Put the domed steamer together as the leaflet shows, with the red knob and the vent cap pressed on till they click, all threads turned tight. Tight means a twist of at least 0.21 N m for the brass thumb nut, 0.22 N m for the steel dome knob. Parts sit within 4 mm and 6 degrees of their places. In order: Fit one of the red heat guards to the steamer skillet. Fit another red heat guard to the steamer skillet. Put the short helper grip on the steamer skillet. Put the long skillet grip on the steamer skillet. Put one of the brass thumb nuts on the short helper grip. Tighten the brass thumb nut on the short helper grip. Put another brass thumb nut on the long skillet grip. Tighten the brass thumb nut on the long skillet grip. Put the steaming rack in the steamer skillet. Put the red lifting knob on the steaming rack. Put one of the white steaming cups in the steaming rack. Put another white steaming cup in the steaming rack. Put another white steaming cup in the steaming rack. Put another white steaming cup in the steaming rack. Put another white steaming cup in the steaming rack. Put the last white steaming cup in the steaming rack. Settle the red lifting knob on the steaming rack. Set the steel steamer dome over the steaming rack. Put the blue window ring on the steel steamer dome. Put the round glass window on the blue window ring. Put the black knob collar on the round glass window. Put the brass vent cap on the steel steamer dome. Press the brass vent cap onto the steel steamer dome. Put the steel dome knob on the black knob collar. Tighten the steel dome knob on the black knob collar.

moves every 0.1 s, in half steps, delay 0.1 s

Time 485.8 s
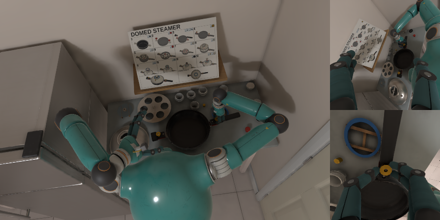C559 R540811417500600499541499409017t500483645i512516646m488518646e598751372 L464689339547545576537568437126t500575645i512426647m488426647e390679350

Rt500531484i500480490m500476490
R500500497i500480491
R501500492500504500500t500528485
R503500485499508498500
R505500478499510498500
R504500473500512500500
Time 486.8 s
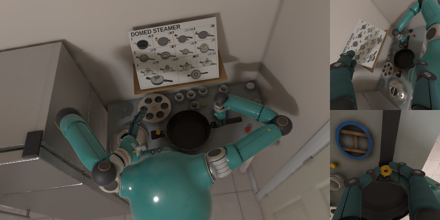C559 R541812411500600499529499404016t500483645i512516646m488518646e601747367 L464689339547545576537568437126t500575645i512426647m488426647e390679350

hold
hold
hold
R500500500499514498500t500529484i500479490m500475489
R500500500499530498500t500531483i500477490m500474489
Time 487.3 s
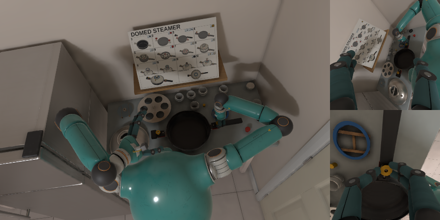C559 R541812411501600498525498403016t500484645i512516646m488518646e600748367 L464689339547545576537568437126t500575645i512426647m488426647e390679350

R500500500502536499500i500477489m500474488
R500498500502536499500
R500498500500522500500
hold
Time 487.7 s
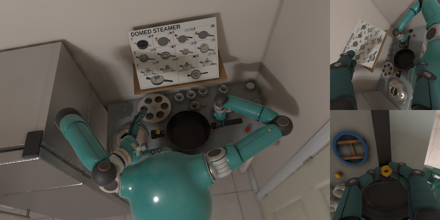C559 R541812410501600498504498400015t500485644i512515645m488518646e601747367 L464689339547545576537568437126t500575645i512426647m488426647e390679350

hold
R500500500500512500500
R500500500500520500500
R500498500500522500500
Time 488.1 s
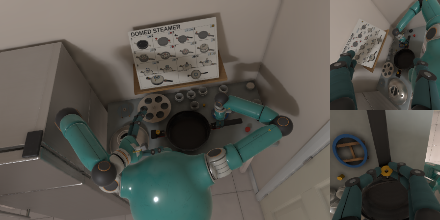C559 R541812410500600498498498400015t500485644i512515645m488518646e601747367 L464689339547545576537568437126t500575645i512426647m488426647e390679350

R498498501500522500500
Ri500479490m500472487
R498498501502506499500
hold
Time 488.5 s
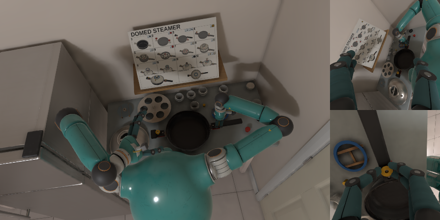C559 R541812410500600498488498401015t500485644i512514645m488519646e601747367 L465689339547545576537568437126t500575645i512426647m488426647e390679350

hold
Rt500523489i500484493m500478491
Rt500508497i500494498m500492498
Rt500499500i500501500m500501500
Rt500498500i500502500m500502500
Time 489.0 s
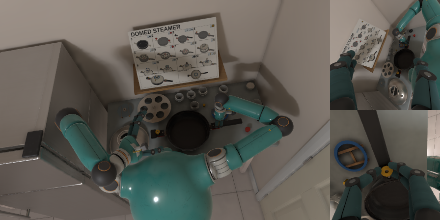C559 R541811411500600499487499401018t500483645i512516646m488521647e601747367 L464689339547545576537568437126t500575645i512426647m488426647e390679350

Rt500497500i500503500m500502500
Rt500496500i500504500m500503500
hold
Ri500503500
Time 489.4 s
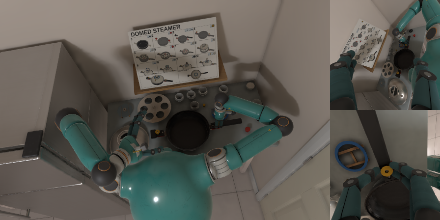C559 R541811411500600499486499401026t500479645i512520646m488524647e601747367 L464689339547545576537568437126t500575645i512426647m488426647e390679350

Rm500499500
hold
Rt500499500i500501500
Rt500498500i500502500
hold
Rt500498501i500502501
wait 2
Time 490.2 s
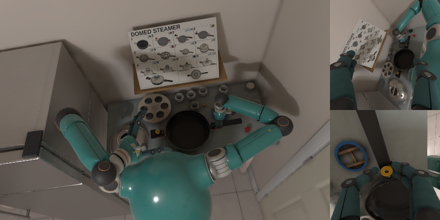C559 R541811411501600499486499401030t500476646i512523647m488523647e601747367 L464689339547545576537568437126t500575645i512426647m488426647e390679350

R500494500t500496500i500504500m500504500
R494484502t500488500i500512500m500512500
R469476512503502503500t500480500i500520500m500520500
R438474524505502506500t500474500i500525500m500526500
R412482534508502507500t500472500i500528500m500528500e459530571
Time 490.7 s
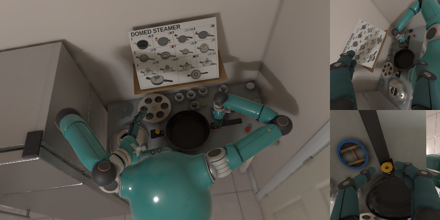C559 R534807413498600501485501401065t500458646i512540647m488540647e598750372 L464689339547545576537568437126t500575645i512426647m488426647e390679350

R402494540510504510500t500477499i500524499m500524499
R397498541512506511500i500515499
R397498541513506510500
R396500540513504510500
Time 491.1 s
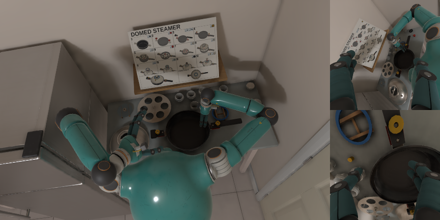C559 R515806422492599508482507402109t500436646i512562647m488562647e585757389 L464689339547545576537568437126t500575645i512426647m488426647e390679350

R396500540514506512500
R396500540514506512500
R396500540514506512500
R399498540517506512500
